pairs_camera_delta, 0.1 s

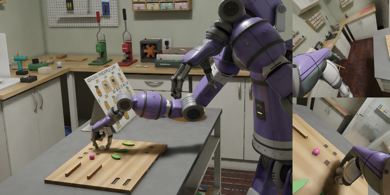R -188 207 1861, 4 97 26, -98 -1 19, 19, tips 15 23 124, 15 71 125, 6 44 74, -10 40 66. L 129 -19 1160, 4 97 26, 93 -13 35, 96, tips 15 12 123, 21 -106 124, 4 -106 125, -13 -107 122. Base. Camera 1569, -4 -96 -26

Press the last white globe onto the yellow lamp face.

R: position x=+0 y=+0 z=+0 grip=-3 thumb thumb_x=+0 thumb_y=+3 thumb_z=+0 index index_x=+0 index_y=-3 index_z=+0 middle middle_x=+0 middle_y=+0 middle_z=+0 ring ring_x=+0 ring_y=+0 ring_z=+0 | L: position x=+0 y=+0 z=+0 | base forward=+0 left=+0 turn_left=+0.0
